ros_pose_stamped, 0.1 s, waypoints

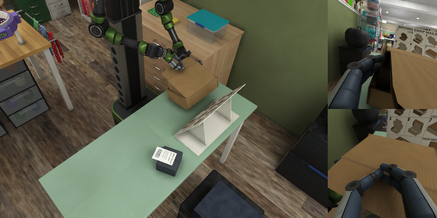R 423 44 182, 77 31 -56, 38 -93 0, 0, tips 0 -6 145, 12 4 146, -12 1 143. L 474 184 128, 100 9 3, 8 -99 9, 0, tips 0 9 145, 12 -5 146, -12 -8 147. Base. Camera 1198 -904 1204, -45 46 -77, 70 72 2
right_pose: {position: {x: 0.4227, y: 0.0444, z: 0.1819}, orientation: {x: -0.867, y: -0.171, z: -0.460, w: 0.090}}
right_gripper: {position: 0.0000}
right_thumb: {thumb_x: 0.0000, thumb_y: -0.0061, thumb_z: 0.1450}
right_index: {index_x: 0.0115, index_y: 0.0036, index_z: 0.1463}
right_middle: {middle_x: -0.0115, middle_y: 0.0010, middle_z: 0.1429}
left_pose: {position: {x: 0.4743, y: 0.1836, z: 0.1279}, orientation: {x: 0.692, y: 0.063, z: 0.719, w: 0.002}}
left_gripper: {position: 0.0000}
left_thumb: {thumb_x: 0.0000, thumb_y: 0.0087, thumb_z: 0.1449}
left_index: {index_x: 0.0115, index_y: -0.0048, index_z: 0.1461}
left_middle: {middle_x: -0.0115, middle_y: -0.0083, middle_z: 0.1467}
base: {forward: 0.0000, left: 0.0000, turn_left: 0.000}

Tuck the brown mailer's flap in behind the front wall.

right_pose: {position: {x: 0.4233, y: 0.0445, z: 0.1793}, orientation: {x: -0.869, y: -0.169, z: -0.456, w: 0.086}}
right_thumb: {thumb_x: 0.0000, thumb_y: -0.0036, thumb_z: 0.1442}
right_index: {index_x: 0.0115, index_y: 0.0021, index_z: 0.1458}
right_middle: {middle_x: -0.0115, middle_y: 0.0046, middle_z: 0.1453}
left_pose: {position: {x: 0.4736, y: 0.1833, z: 0.1289}, orientation: {x: 0.696, y: 0.065, z: 0.715, w: 0.006}}
left_thumb: {thumb_x: 0.0000, thumb_y: -0.0019, thumb_z: 0.1401}
left_index: {index_x: 0.0115, index_y: 0.0043, index_z: 0.1415}
left_middle: {middle_x: -0.0115, middle_y: 0.0030, middle_z: 0.1416}
base: {forward: 0.0000, left: -0.0002, turn_left: 0.000}
